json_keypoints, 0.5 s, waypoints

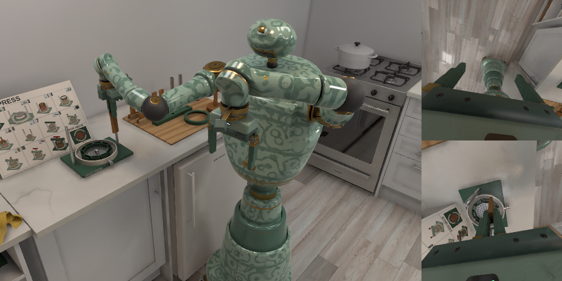R 338 -559 209, -1 0 -100, 10 100 0, 9. L 505 145 378, 0 0 -100, 0 -100 0, 110. Base. Camera 1154 562 894, -68 -51 -52, -61 79 2
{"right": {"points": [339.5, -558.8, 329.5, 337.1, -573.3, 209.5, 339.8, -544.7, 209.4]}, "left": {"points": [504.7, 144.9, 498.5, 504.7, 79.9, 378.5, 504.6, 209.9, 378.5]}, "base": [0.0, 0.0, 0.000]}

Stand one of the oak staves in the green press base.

{"right": {"points": [414.8, -555.5, 270.3, 413.7, -565.9, 150.4, 415.6, -546.0, 150.3]}, "left": {"points": [504.7, 144.7, 498.9, 504.7, 79.7, 378.9, 504.6, 209.7, 378.8]}, "base": [0.2, 0.1, 0.000]}
